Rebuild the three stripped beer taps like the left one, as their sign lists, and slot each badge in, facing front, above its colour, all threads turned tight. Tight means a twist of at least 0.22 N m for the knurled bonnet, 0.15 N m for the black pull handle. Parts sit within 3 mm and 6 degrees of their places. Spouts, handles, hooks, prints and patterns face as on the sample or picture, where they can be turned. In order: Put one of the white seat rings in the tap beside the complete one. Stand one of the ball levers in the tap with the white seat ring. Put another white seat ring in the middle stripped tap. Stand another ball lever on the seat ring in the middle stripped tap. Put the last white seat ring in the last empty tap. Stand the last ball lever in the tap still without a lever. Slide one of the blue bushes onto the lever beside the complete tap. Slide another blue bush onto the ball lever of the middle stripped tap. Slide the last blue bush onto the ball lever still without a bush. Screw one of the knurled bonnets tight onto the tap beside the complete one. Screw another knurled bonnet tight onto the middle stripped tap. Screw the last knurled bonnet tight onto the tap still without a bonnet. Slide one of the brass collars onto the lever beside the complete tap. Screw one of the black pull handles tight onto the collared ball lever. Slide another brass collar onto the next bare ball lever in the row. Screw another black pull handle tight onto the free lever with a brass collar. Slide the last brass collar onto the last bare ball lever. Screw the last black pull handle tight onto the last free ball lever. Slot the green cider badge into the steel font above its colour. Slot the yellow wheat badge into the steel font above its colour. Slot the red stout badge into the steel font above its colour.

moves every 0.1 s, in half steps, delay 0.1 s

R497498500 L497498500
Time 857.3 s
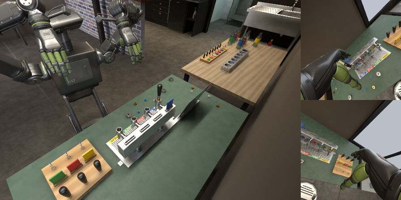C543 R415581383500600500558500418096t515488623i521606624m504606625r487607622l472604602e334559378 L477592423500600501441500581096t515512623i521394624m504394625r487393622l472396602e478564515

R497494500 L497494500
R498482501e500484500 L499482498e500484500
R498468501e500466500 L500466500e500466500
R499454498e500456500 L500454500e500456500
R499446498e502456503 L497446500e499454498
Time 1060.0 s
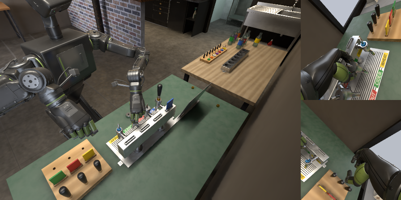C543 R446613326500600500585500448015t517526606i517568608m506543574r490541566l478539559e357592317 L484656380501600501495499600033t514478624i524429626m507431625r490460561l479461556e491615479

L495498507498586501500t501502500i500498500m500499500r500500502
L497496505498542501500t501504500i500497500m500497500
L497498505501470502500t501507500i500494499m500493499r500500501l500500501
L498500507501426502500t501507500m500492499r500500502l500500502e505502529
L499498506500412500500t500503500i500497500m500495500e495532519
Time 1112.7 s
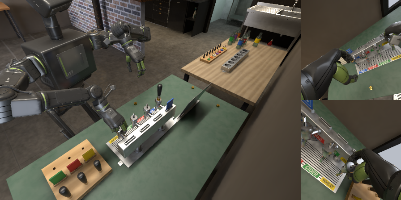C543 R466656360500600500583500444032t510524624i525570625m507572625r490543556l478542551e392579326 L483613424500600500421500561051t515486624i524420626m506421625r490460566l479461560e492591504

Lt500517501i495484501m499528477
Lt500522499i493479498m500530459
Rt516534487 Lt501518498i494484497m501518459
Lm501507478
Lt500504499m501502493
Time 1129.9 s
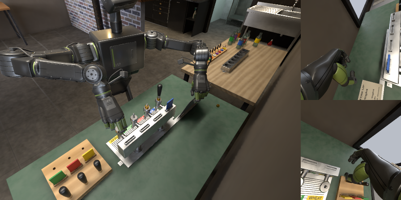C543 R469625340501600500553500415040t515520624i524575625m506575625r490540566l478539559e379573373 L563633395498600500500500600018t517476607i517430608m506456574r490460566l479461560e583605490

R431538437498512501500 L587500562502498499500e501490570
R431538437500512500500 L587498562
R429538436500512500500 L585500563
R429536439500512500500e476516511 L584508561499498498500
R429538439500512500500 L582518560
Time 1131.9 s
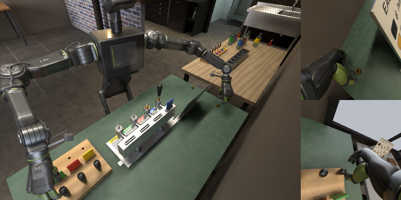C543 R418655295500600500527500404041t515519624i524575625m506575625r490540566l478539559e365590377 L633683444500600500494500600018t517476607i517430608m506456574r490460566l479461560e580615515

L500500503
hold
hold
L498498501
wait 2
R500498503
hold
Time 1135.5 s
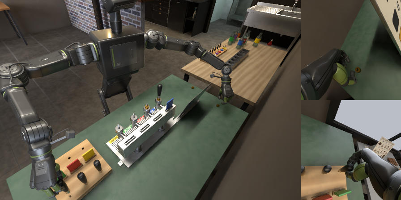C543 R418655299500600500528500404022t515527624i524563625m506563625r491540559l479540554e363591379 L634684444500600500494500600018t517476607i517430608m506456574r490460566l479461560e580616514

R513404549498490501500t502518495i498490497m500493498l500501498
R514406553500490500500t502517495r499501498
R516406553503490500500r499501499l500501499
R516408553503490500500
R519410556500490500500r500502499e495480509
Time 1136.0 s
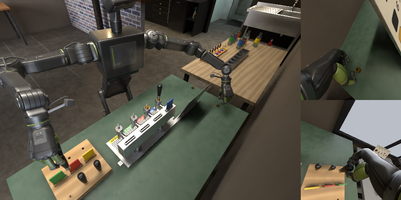C543 R423629312500600500537500407021t514527624i524563626m507563625r490541557l478542551e356588385 L634684444500600500494500600018t517476607i517430608m506456574r490460566l479461560e580616514

R524414563500490500500
R531420569501490502500
R537430573501490502500
R544440575500488500500
R549450579502488499500
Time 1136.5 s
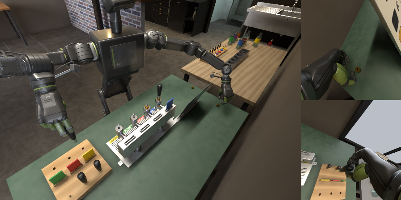C543 R431608330500600499545499411021t514527624i524563626m507564625r490543556l478542551e356583386 L634684444500600500494500600018t517476607i517430608m506456574r490460566l479461560e580616514

R554460582503490500500
R558470584503490500500e524460491
R563482583500490500500e527458492
R564490585500492500500e534456488
R565498583502492499500
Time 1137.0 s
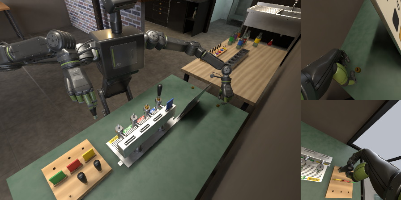C543 R448600352500600499554500416021t514527624i524563626m507564625r490543556l478542551e361574384 L634684444500600500494500600018t517476607i517430608m506456574r490460566l479461560e580616514

R567504582502490499500
R569508578502490499500
R569510575502490499500e563452486
R572516573500490500500e571450487
R573520570500490500500e584454487
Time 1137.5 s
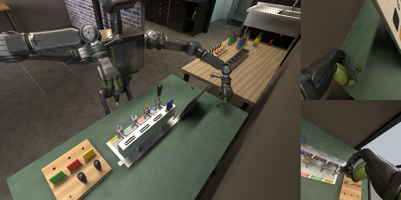C543 R468602374500600500561500421021t514527624i524563626m507564625r490543556l478542551e375562380 L634685444500600500494500600018t517476607i517430608m506456574r490460566l479461560e580616514

R576526565502492499500e591460487
R576534558502492499500e597468490
R571540548502492499500e593480493
R565540541502492499500
R554538534502492499500
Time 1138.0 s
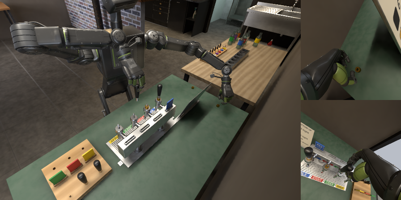C543 R490611389499600500567500426021t514527624i524563626m507563625r490543556l478542551e400552377 L634685444500600500494500600018t517476607i517430608m506456574r490460566l479461560e580616514

R545536528499492498500
R532534521499494498500
R521530514
R509522508502498499500
R502516503
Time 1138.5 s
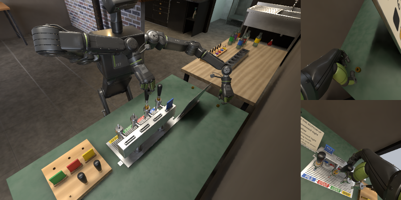C543 R501621395500600500571500430021t514527624i524563626m507563625r490543556l478542551e418554375 L634685444500600500494500600018t517476607i517430608m506456574r490460566l479461560e580616515

hold
hold
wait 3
R494498499
hold
hold
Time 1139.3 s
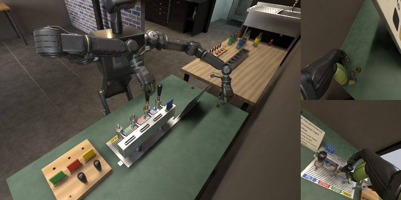C543 R501622395500600500571500430021t514527624i524563626m507563625r490543556l478542551e418554375 L634685444500600500494500600018t517476607i517430608m506456574r490460566l479461560e580616515

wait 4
R497498502
R498502504502500499500
R497504505
R497508502
R496510501t503517495i499490497m499493497
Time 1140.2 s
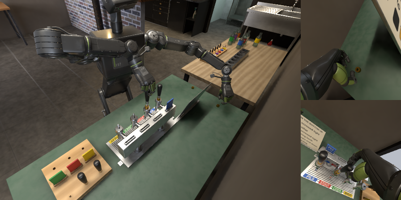C543 R500623396500600501571500430021t514527624i524563626m507563625r490543556l478542551e418555375 L634684444500600500494500600018t517476607i517430608m506456574r490460566l479461560e580616515

R496510501
R497508500
R498508501
R497508502
R497508502e506500501
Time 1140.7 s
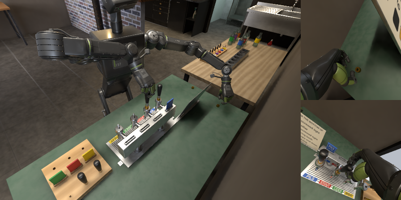C543 R501627396500600501571501430021t515527624i524563626m506563625r490543556l478542551e419556374 L634684444500600500494500600018t517476607i517430608m506456574r490460566l479461560e580616515

R497510500e506500501
hold
R496498501
R497498500
hold
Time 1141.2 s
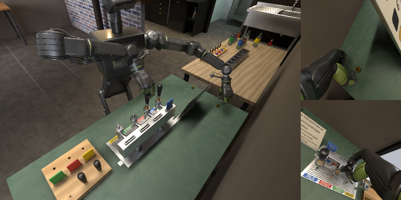C543 R500628396500600501571500430021t515527624i524563626m506563625r490543556l478542551e420556374 L634684445500600500494500600018t517476607i517430608m506456574r490460566l479461560e580616515

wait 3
R496498501
R494498502498508501500
R495500504498546501500
R497500502498588501500
R497500502498606501500
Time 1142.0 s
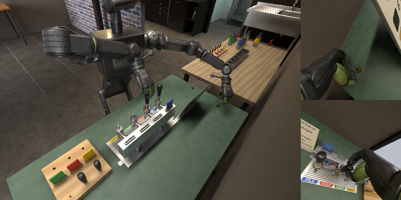C543 R500628396500600501553500415021t515527624i524563626m506563625r490543556l478542551e424554376 L634684444500600500494500600018t517476607i517430608m506456574r490460566l479461560e580616515

R497500502500610500500e596484552
R496500501500610500500
R496500501500612500500
R497500500500612500500e564530521
R498500501500610500500e554566488
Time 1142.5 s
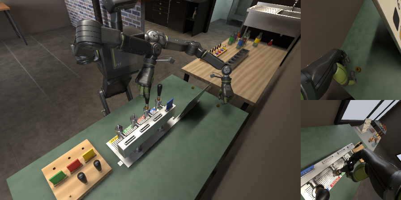C543 R500628396500600500453500412021t515528624i524563626m506563625r490543556l478542551e447551387 L634685444500600500494500600018t517476607i517430608m506456574r490460566l479461560e580616515

R498498501500610500500e542588469
R499500498502610499500t502512497i498492497m500495498
R497500500500610500500t501504499i499497499m500498499
R498500501500596500500t501499500i500501500m500501500
R497500500500516500500t501497500i500503500m500503500
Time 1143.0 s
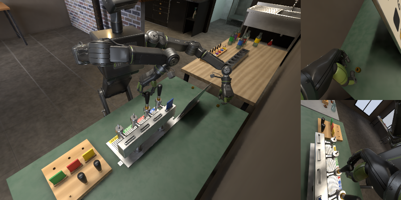C543 R500628396499600500400499495022t514527624i524564625m506564625r490543556l478542551e456566383 L634685444500600500494500600018t517476607i517430608m506456574r490460566l479461560e580616515

R497500500499434498500t500495500i500505500m500505500
R497498502499396498500t500494500i500508500m500507500r500499502l501498502
R497496502500394500500t500497500i500506500m500505500r500498506l501497503e488452520
R496498501500420500500r500499504l500498506e484438528
R494498499500448500500t501501500r500499503e487452523
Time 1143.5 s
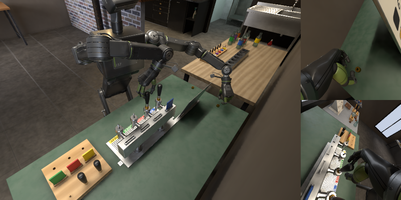C543 R500628396500600500422500438036t514521624i524572626m506572625r490541560l479539554e454562385 L634685445500600500494500600018t517476607i517430608m506456574r490460566l479461560e580616515

R496498498500462500500i500499500r500500502l500500503e488466517
R499498498500464500500l501500502
R497498500500464500500r500500502
R496498501500460500500r500500502l500500502
R496498501500434497500r500500502e466488486
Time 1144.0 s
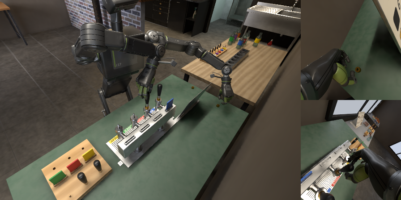C543 R500628396499600500451500413035t515522624i524571626m506572625r490541563l479539558e450554388 L634685444500600500494500600018t517476607i517430608m506456574r490460566l479461560e580616515

R496498501500406497500t500504500i500494500m500496500r500499502l500500501e446498466
R496496501500392500500r500499502
R496498501500390500500i499494500m500496501
R497498502502390499500t500503501i499494500m500496501
R497498502500406500500i500496500m500495500
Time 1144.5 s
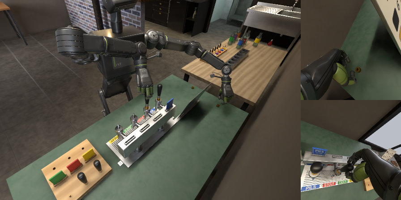C543 R500628396500600500540500408026t515526624i524566626m506568626r490540566l479539560e433555378 L634684444500600500494500600018t517476607i517430608m506456574r490460566l479461560e580616515

R497498502499484498500t500504500i500499499m500494499
R497500502500566500500t500500499m500494500e563478529
R500500503501604502500t500502499i499496499m500499500
R500498503500612500500t501509498i499492499m500497498r500500499l500500499
R498498501500612500500t502516496i499491498m500494496r500500497l501500497
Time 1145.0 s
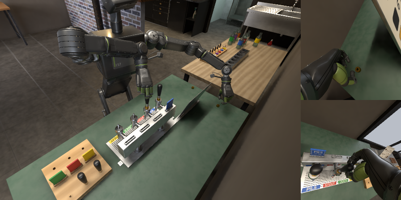C543 R500628396500600500515500401023t515526624i524565626m506564626r490540566l479539560e435555378 L634685445500600500494500600018t517476607i517430608m506456574r490460566l479461560e580616515

R494500499500612500500t503519495i499490497m500490495e575504540
R494498499500614500500m500490496r500500497l501501497
R498498501500614500500r500500497l501500497e555542508
R498498501501610502500r500500497l500500498e540570484
R497498500501608502500t502514496i498493498m500493497l500500499e526562482
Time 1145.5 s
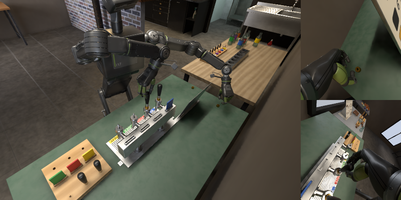C543 R500628397500600500421500439021t515528624i525564626m506564625r490540561l479539555e453559386 L634684445500600500494500600018t517476607i517430608m506456574r490460566l479461560e580616515

R497498500500610500500t501504499i499497499m500497499r500500501l500500501
R497498500500596500500t500499500i500501500m500501500e502512496
R496498501500518500500t500497500i500503500m500503500
R496498501499434498500t501495500i500505500m500505500r500500501
R497498502499396498500t501493500i500508500m500506500r500500502l500500502
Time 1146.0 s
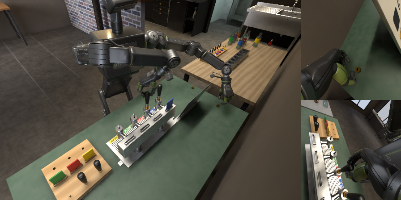C543 R500628396500600500400500491026t514525624i525566626m506567625r491540562l479539556e455567383 L634685444500600500494500600018t517476607i517430608m506456574r490460566l479461560e580616515

R498498501500390500500t501496500i500505500e488452520
R497498500500390500500t500499500i499503500r500500502e474418535
R494498499500390500500t500501500i499500500l500500502e462432520
R493498501500390500500r500500502
R496498501500390500500t500506500i500494500m500494500r499501502
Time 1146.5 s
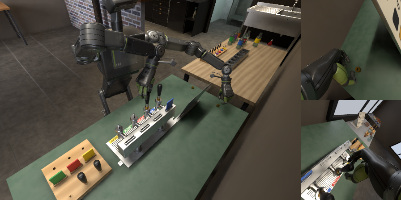C543 R500628397500600500458500409036t515521624i524572626m506572626r491540565l479539559e450554387 L634684445500600500494500600018t517476607i517430608m506456574r490460566l479461560e580616515

R497498500500390500500t500505500
R497498500500390500500t500505500i500494500m500494500
R497496502502390499500t500504500i500494500m500494500
R497496502500398497500t500499500i500494500m500494500
R497498502499436498500t500503499i499497499m500498499
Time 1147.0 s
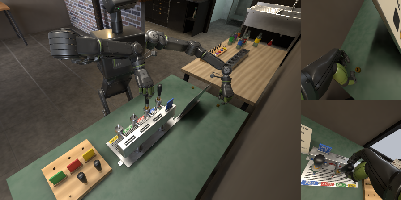C543 R500628396500600500556501417023t515527625i524566626m506565626r490540566l479539559e428556376 L634684444500600500494500600018t517476607i517430608m506456574r490460566l479461560e580616515

R497498502500476500500t500510497i499494497m500496497r500500498l500500498
Rt501517495i498491496m500494496r500500497l501500497
Rt501516496i499490497m500492497
R497496502500510500500r500500497l501501497
R497498502500548500500r500500497
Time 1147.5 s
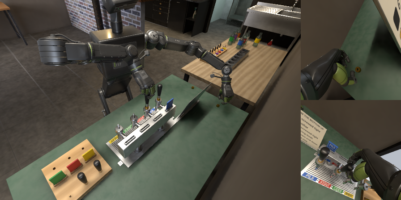C543 R500628396500600500571500430021t514529624i524565625m507564625r490540563l479539557e420560372 L634685444500600500494500600018t517476607i517430608m506456574r490460566l479461560e580616515

R498498501500590500500i498490497l500500498
R498498501500608500500m499492496r500500497l500500498e599472549
R498498501500614500500
R497498500500614500500t504515496m499492497r500501497l500501498
R497498500498614501500
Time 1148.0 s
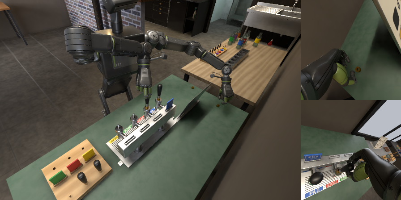C543 R500628397501600501484501401021t514528624i524564625m506564625r490540559l478540553e443555383 L634685445500600500494500600018t517476607i517430608m506456574r490460566l479461560e580616515

R497498500498614501500
R498498501500614500500r500501498l500501499e553540509
R497496500500614500500e540566486
R497498500501614502500t503512497i499493498m500494498r500501499
R497498500500612503500t501504499i500498499m500498499r500500501
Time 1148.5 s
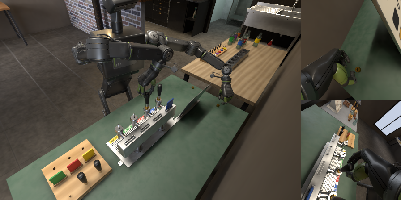C543 R500629397501600501411501455021t514528624i524564625m506564625r490542556l478542551e454563384 L634685444500600500494500600018t517476607i517430608m506456574r490460566l479461560e580616515

R497496500500598503500t500499500i500501500m500501500r500499501l500499501
R497496500498520501500t500497500i500503500m500503500
R496498501500438500500t501495500i500505500m500505500
R495498504500398500500t501494500i500506500m500507500r500500503l501499503
R497498502499392498500t501497500m500505500r500499504l501499504e489448521
